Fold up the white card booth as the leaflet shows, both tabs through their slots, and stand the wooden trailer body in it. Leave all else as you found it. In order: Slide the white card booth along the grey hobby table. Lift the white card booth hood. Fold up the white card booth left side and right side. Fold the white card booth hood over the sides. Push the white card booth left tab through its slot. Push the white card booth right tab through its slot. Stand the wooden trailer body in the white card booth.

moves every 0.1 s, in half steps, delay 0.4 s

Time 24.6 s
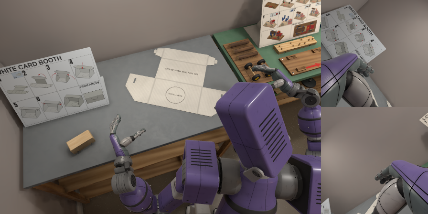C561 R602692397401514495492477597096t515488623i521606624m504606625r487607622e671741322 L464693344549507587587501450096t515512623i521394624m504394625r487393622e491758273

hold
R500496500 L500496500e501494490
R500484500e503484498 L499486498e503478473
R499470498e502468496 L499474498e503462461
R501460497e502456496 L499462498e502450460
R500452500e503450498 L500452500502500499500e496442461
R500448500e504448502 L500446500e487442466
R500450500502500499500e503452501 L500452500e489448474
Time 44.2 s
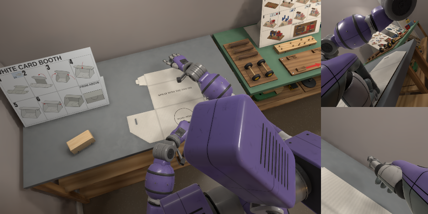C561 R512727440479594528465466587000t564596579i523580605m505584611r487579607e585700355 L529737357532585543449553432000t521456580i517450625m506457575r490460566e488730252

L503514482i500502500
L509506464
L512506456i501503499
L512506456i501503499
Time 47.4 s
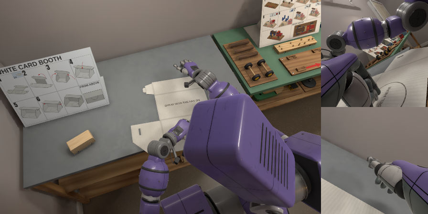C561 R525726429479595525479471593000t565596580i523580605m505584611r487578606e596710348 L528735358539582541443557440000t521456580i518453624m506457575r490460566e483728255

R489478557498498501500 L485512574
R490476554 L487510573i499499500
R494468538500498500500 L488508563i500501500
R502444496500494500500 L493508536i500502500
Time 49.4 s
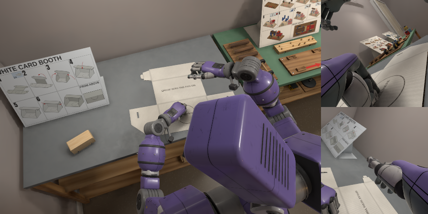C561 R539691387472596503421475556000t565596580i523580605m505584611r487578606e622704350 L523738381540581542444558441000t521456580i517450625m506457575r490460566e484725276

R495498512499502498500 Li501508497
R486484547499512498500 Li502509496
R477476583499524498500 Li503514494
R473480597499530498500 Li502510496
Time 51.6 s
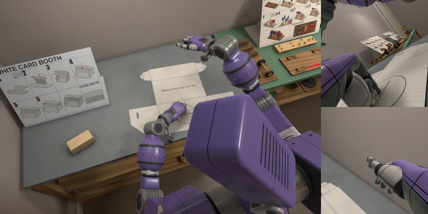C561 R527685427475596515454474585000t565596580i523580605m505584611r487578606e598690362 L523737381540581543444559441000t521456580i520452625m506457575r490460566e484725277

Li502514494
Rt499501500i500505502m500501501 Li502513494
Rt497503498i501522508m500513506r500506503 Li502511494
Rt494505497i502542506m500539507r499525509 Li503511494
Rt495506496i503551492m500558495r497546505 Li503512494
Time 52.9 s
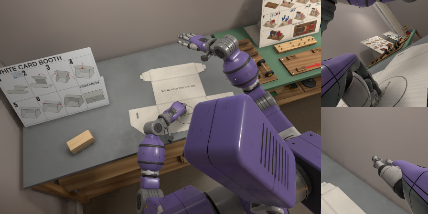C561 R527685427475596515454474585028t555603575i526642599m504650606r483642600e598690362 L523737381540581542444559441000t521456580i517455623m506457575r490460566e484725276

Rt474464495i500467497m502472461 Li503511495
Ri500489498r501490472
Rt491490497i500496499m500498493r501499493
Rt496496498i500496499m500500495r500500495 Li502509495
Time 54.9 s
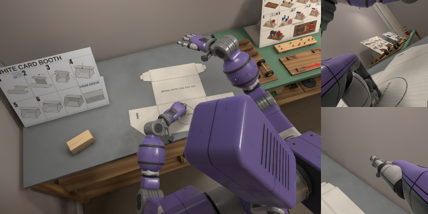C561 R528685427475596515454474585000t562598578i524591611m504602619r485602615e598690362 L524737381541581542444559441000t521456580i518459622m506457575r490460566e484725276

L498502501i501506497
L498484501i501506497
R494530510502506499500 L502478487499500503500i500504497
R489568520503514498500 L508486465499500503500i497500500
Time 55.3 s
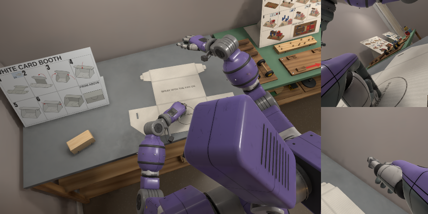C561 R527685427475596516454474585000t564596580i523581605m504585612r487578606e598690362 L523737381541581542444558441000t521457580i518458622m506457575r490460566e483725276

R483592526503518498500 L512496454497500502500i497495502e501510462
R482594529504520500500 L511500452497500502500i499495502e501510462
R482596529504520500500 L511500452497500502500i499496501e498508462
R485600530504520500500 L511500452497500502500i499497501
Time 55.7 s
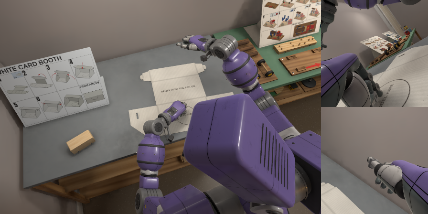C561 R527690429476596517456474586000t564596580i523580605m504584611r487578606e597693361 L524734379539582541443557440000t521457581i519461621m506457575r490460566e482725274

R485598530504520500500 L509504460i499496502
R484596528506518499500 L506510471499502503500
R486568520504512500500 L503516482498502501500
R493530508502506499500 L502522492498500501500
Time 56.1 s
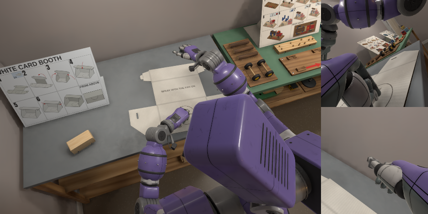C561 R523710436479595522469472591000t564596580i523580605m504584611r487578606e593700356 L526734368537584539443554439000t521456580i518455623m506457575r490460566e482727265

L507518480
L516508456i500499500
L520506442
L522506439
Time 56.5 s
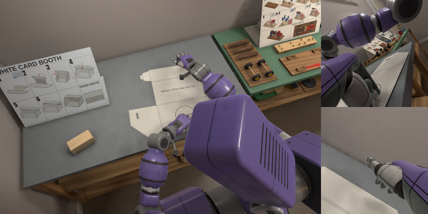C561 R520727441482595527479470593000t564596580i523580605m504584611r487578606e587702353 L527736362537585538442553439000t521456580i517453624m506457575r490460566e482727261

R500502500 L518506451i500499500
L513508462
L508510474
L508512477
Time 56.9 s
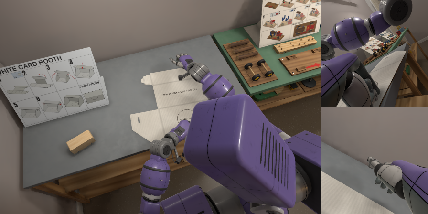C561 R520727441483595527479470593000t564596580i523580605m504584611r487578606e587702353 L530737353536585539442553439000t521456580i517452625m506457575r490460566e483728251

L506510483
hold
hold
L500504500
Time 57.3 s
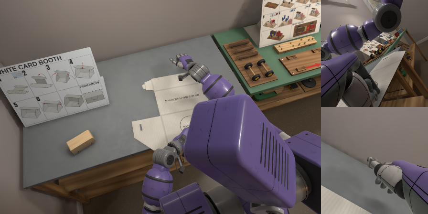C561 R520727441483595527479470593000t564596580i523580605m504584611r487578606e587703353 L533738346536585539442553439000t521456580i517451625m506457575r490460566e483728244

hold
R498510497501498502500
R493534483498492504500
R490550471496486505500
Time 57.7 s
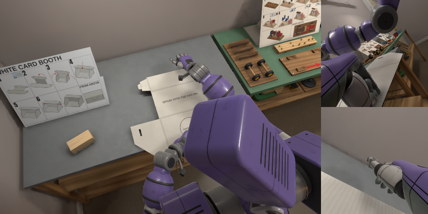C561 R520727441483595527479470593000t564596580i523580605m504584611r487578606e587703353 L534738344536585539442553439000t521456580i517452624m506457575r490460566e483728243

R491544464498488504500 Li499497501
R498526462497492502500
R505510460 Li499498500
R509500467 L500496500i500499500
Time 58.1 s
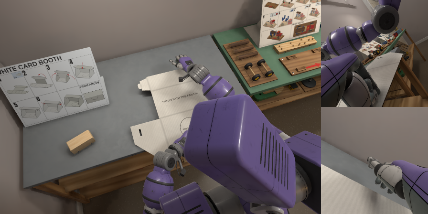C561 R519732438480595525476470592000t564596580i523580605m504584611r487578606e589706351 L534738344536585539442553439000t521456580i517452624m506457575r490460566e483728243

R504500484500500500500 L501476502e504502507
R501500495 L496464514502498499500e506504518
R500496500 L488472539502492496500i500498501e509508532
R500496500 L482490557504488495500e513510539
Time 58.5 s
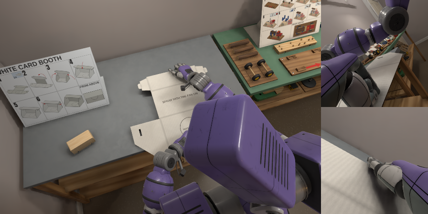C561 R519736430478595523472471591000t564596580i523580605m504584611r487578606e593711347 L534738344536585538441553439000t521456580i517452625m506457575r490460566e483727243

R500496500 L484504556504488495500
R502496499 L487516542505490497500
R501494497 L492528523
R502482492500498500500e510494506 L497532506
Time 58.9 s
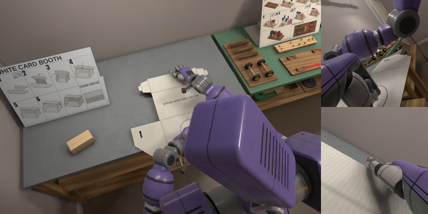C561 R520736428478595523472471591000t564596580i523580605m504584611r487578606e594711347 L532733350536584541445555437000t521456580i518453624m506457575r490460566e485729250

R507448480500496500500e520490511 L500520500
R510418469498494501500 Li500501500
R514410460497492499500
R513426462499492498500 Li500502499
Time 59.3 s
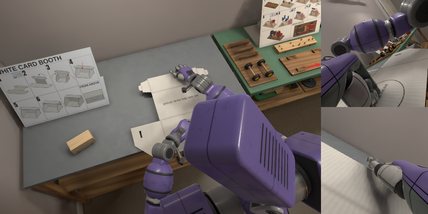C561 R520734428478595523471471591000t564596580i523580605m504584611r487578606e595711347 L530737358536582545450558436000t521456580i517451625m506457575r490460566e487729252

R509460479i500497499
R501488495 Li500503499
Ri500497499 L500512500
Ri500497499
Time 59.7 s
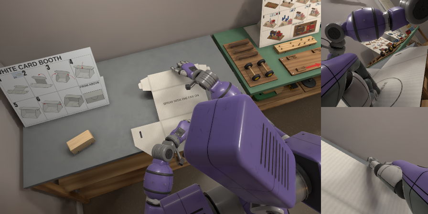C561 R522718421477595521467472590000t564596580i523583605m504584611r487578606e599709350 L530737358536581546450558436000t521456580i517450625m506457575r490460566e487729251

R501496502 L498512508i500504499
R501484506 L492512526
R501474513500498500500 L487512542i500503499
R498474520i500498500 L485514550
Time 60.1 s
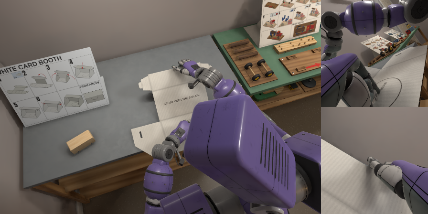C561 R523715419477595521466472590000t564596580i523581605m504584611r487578606e599708350 L530737358536581546450558436000t521456580i517450625m506457575r490460566e487729251

R496474521498498501500 L485512550
R496474521498496501500 L485512550
R494476522500494500500 L485512550i499499500
R495478524500492500500 L483512551
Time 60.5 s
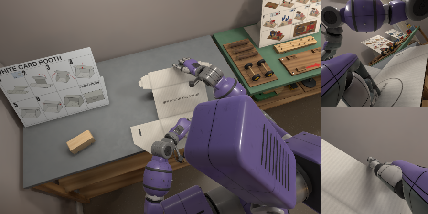C561 R523711421477595520465472590000t564596580i523580604m504584611r487578606e598706352 L528737363536581546450558436000t521456580i517454624m506457575r490460566e486729258

R497480523500490500500i500499500 L483512551
R497482523500490500500 L485512550i499499501
R504478507500484500500 L487512542
R518464467499474498500 L493514525i499497501
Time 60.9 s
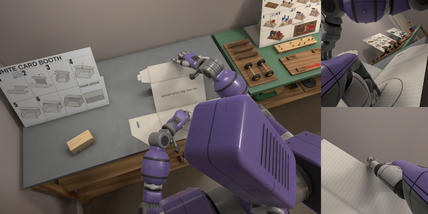C561 R522706425476595519462473589000t564596580i523580605m504584611r487578606e596701356 L525737374536581545450558436000t521456580i518455623m506457575r490460566e485727268

R531456434499466498500 Li499498501
R536458419497462499500i500499499 Li499499501
R539466415497460499500 Li499496501
R539474415497460499500
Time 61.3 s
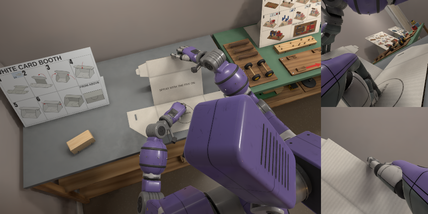C561 R522701427475595515453474584000t564596580i523580605m504584611r487578606e599697358 L522737383536581545450558436000t521456580i518455623m506457575r490460566e484725275

R538486411497462499500
R539498403497464499500i501500500 Li499496501
R538510399497466499500 Li499495501
R538522402497470499500
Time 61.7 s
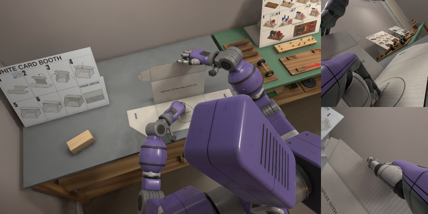C561 R530692409472596508431475568000t564596580i523580605m504584611r487578606e611698357 L522737383536581546450558436000t521456580i517454624m506457575r490460566e485726275

R532526419498476501500i500499500
R518518455498486501500 Li499494502
hold
hold
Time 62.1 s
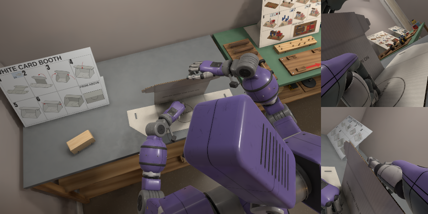C561 R538692388472596501416475548000t564596580i524581605m504584611r487578606e623703351 L522737383536581546450558436000t521456580i517454624m506457575r490460566e485726275

R493498516499504498500i500498499
R481484550499514498500 Li499495501
R469478583499524498500
R464482597500530500500
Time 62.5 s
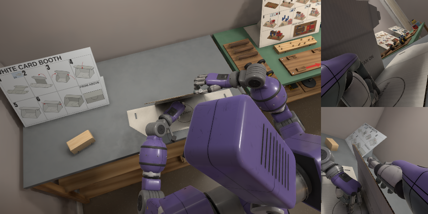C561 R542694380471596498412474541000t564596580i523581605m504584611r487578606e626704348 L522737383536581546450558436000t521456580i517452624m506457575r490460566e485726275

R462490598500532500500i500499501
R463500596501534502500 Li499495502
R462510594503536501500i499500501
R462516594503538501500 Li499496501
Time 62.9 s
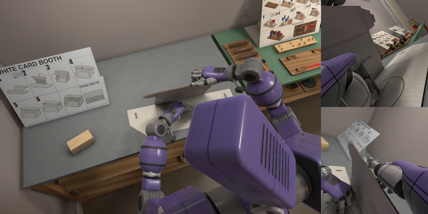C561 R537691392472596500418476552000t564596580i523580604m504584611r487578606e618700355 L522737383536581546450558436000t521456580i517452625m506457575r490460566e485726275

R463504588504534502500 Li499495501
R470470580505526501500i500501500
R480450560504516500500 Li499498501
R489466529503508501500i501501500 Li500501500
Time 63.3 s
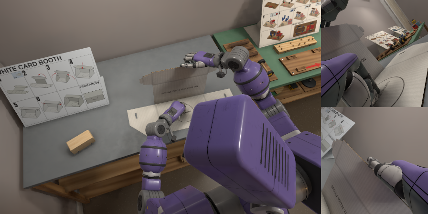C561 R529692412473596507433476571000t564596580i523579605m504584611r487578606e606696359 L522738383535582546450558436000t521456580i517449626m506457575r490460566e485726275

R496488509
hold
hold
R499502503i500501501 Li500503499
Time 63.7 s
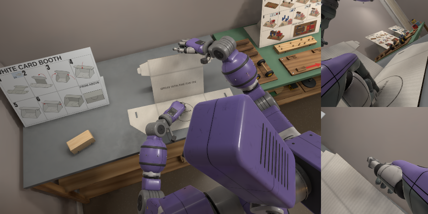C561 R523685427474596512446475580000t564596580i522580605m504584611r487578606e597688363 L522738383536582546450558436000t521456580i516446626m506457575r490460566e485726275

Rt499502499i500513506m500507504r500502502
Rt496505497i501533508m500528509r499516508 Li500504499
Rt496505496i503550498m500548504r498540507 Li500505499
Rt494505497i503546486m500557486r496555494
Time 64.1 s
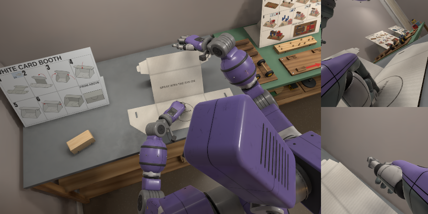C561 R523685427474596513446474580000t564596580i523581605m504584611r487578606e597688363 L522738383536582546450558436000t521456580i516447626m506457575r490460566e485726275

Rt494504498i502524488r497544488 Li501505498
Ri501509492m500519487r498525485 Li501506498
Ri499501499m500505496r499509492
Rt501494505i495484514m500486512r500499501 Li501506498
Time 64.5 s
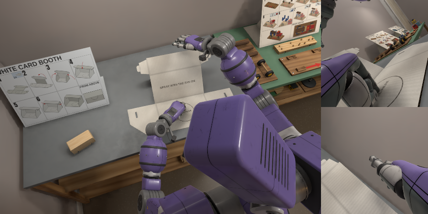C561 R523685427474596513446474580017t560601576i526632607m504634616r484619613e597688363 L522738383536581546450558436000t521456580i516448626m506457575r490460566e485726275

Rt498481511i491453527m499439523r502462520
Rt489467512i492424524m501402496r505414509 Li501507498
Rt476458504i496428509m502414460r507408471
Rt470458495m502454453r506440448 Li501507497
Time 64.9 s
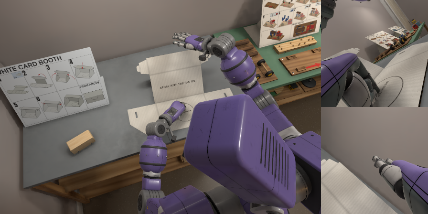C561 R523685427474596513446474580026t555602577i525637604m504649607r482643600e597688363 L522738383536581546450558436000t521456580i517448626m506457575r490460566e485726275

Rt479474494i500484497m501489474r503481463 Li502511496
Rt488486495i500495499m501498493 Li502510496
Rt496495497i500496499m500500495r500500494 Li502514495
R512502493i500497499 L499502498i502513495
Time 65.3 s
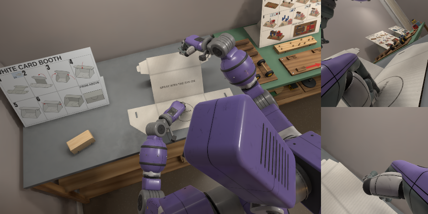C561 R523685427474596513446474580000t534559586i517554626m506546585r489543583e597688363 L522738383536581546450558436000t521456580i517449626m506457575r490460566e485726276

R538506473i500498499m500500497 L498482497i502511496
R565514460502500499500t499499500i500498500 L487472494498498501500i501508496e495498499
R581522456507498500500i500497499 L457476490500494500500i501504498
R587526459512496500500i500498500 L429490486500490500500i500498501
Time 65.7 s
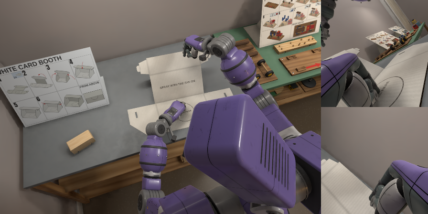C561 R524685427474596514446474580000t522545580i517548625m506544575r490540567e597689363 L522737383536581546450558436000t521456580i517454624m506457575r490460566e485725276

R587528459513494502500i500501500 L417496484500488500500i499494503
R585528460513494502500 L418498483500488500500
R588530460513494499500 L417498484500486500500i499496501
R586530461513494499500i500498500 L419498484500488500500
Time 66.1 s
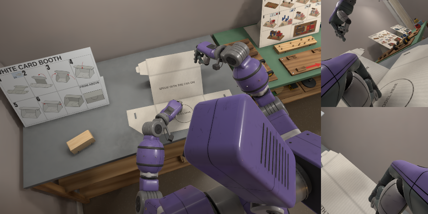C561 R540689418473595519446469578000t521544580i518546624m506544574r490540566e614698357 L513733381533582547452557433000t521456580i519459622m506457575r490460566e481725273

R587534463513494502500 L417498484500488500500
R587540466513494502500i500498500 L417498484500488500500
R582550473513494502500i500502501 L417498484498486501500i500498501
R575560482511496503500 L419498484498486501500
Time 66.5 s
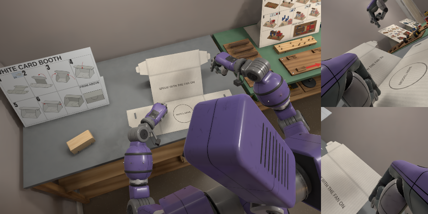C561 R559695410471592527443461572000t521544580i517548624m506544574r490540566e636703343 L495732378529582550459558429000t521456580i518454624m506457575r490460566e474723267

R570570489510496506500 L418498485500488500500
R562574496508498507500 L419498484500488500500
R560580500506498506500e520506435 L417498484500486500500
R558584501506496506500e517500446 L417498484500486500500
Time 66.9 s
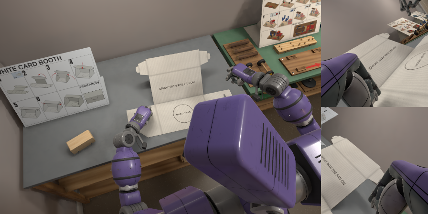C561 R576705405468588535441453566000t521544580i517547624m506544574r490540566e653705323 L477732374524582552466557425000t521456580i518453624m506457575r490460566e469720261

R557582502508498507500e514498457 L420498486500488500500
R552572502507500505500e506504466 L430498487500490500500
R528536500 L463500492
hold
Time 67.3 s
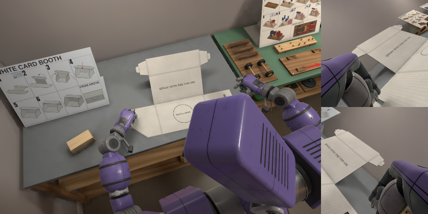C561 R589722404462584539442446561000t521544580i517548625m506544574r490540566e659706309 L459731371519582554474558423000t521456580i518452625m506457575r490460566e465717258

hold
hold
R500500500
R500502500
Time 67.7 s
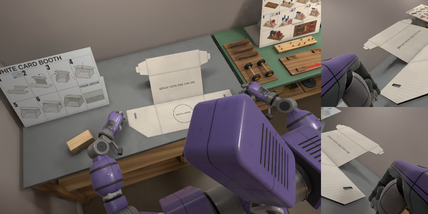C561 R596731405460582542444442559000t521544580i517548625m506544574r490540566e659706304 L449731369517582555477558422000t521456580i518452625m506457575r490460566e463716258

R493516492 L499516498
R484534481 L499534494
R484536481500502500500 L501536495
R490526490 L503526498
R492516498 L507514500
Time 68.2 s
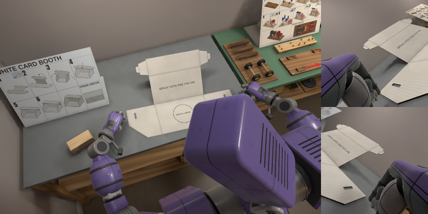C561 R596731405461582542443443559000t521544580i517548625m506544574r490540566e659707304 L450731369517582555477558422000t521456580i518452625m506457575r490460566e463716258

R490506499 L511506503
R487504498 L512504505
R486504496i500499500 L511502503
L508490502503504501500i499500500
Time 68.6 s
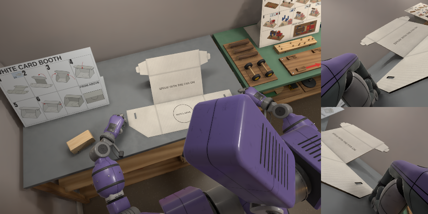C561 R593738402461582542444442560000t521544580i517548625m506544574r490540566e657710301 L450738368517582555477558422000t521456580i518452625m506457575r490460566e465718257

R494504497 L507474500506508499500
R494506497498498501500 L507460500511510496500
L510454501513510495500i499496501
L516452504513512495500
